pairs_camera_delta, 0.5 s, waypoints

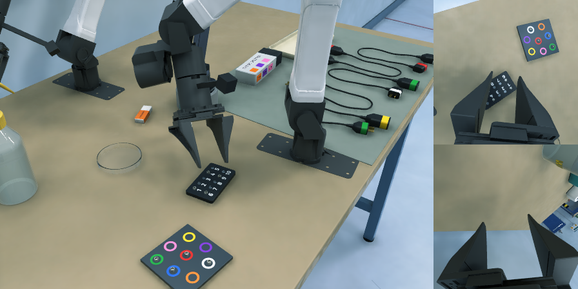R -458 -118 857, -30 95 0, 37 11 -92, 75. L -8 24 708, 17 98 5, -94 17 -29, 45. Camera 517, 0 -81 -58

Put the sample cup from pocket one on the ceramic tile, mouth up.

L: position x=-33 y=+35 z=+39 rotation rx=+14.3 ry=+4.1 rz=+4.5 grip=-29
